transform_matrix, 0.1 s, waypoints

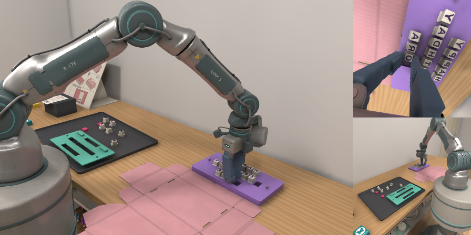R 627 -266 802, -1 0 -100, 99 15 -1, 22. Base. Camera -66 -869 1371, 55 74 -38, 81 -59 2
matrix: -0.148 0.989 -0.009 0.627 0.989 0.148 -0.004 -0.266 -0.002 -0.009 -1.000 0.802; gripper: 0.022
base: 0.000 0.000 0.000

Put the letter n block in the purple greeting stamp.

matrix: -0.148 0.989 -0.008 0.620 0.989 0.148 -0.005 -0.240 -0.004 -0.009 -1.000 0.832; gripper: 0.025
base: 0.000 -0.001 0.000
